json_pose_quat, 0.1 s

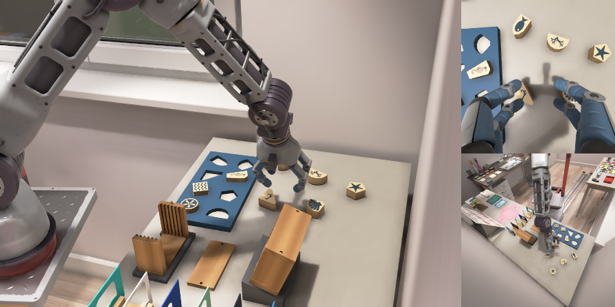R 835 256 79, 10 34 -94, 96 -27 0, 51, tips 18 -34 146, 18 33 146, -18 34 146, -18 -33 146. Base. Camera 847 -755 785, -11 84 -53, 99 9 -6
{"arm": {"position": [0.835, 0.256, 0.079], "rotation": [0.107, -0.785, -0.594, -0.142], "gripper": 0.051, "thumb": [0.018, -0.034, 0.146], "index": [0.018, 0.033, 0.146], "middle": [-0.018, 0.034, 0.146], "ring": [-0.018, -0.033, 0.146]}, "base": [0.000, 0.000, 0.000]}

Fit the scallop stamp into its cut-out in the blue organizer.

{"arm": {"position": [0.885, 0.244, 0.067], "rotation": [0.089, -0.817, -0.553, -0.138], "gripper": 0.052, "index": [0.018, 0.034, 0.146]}}
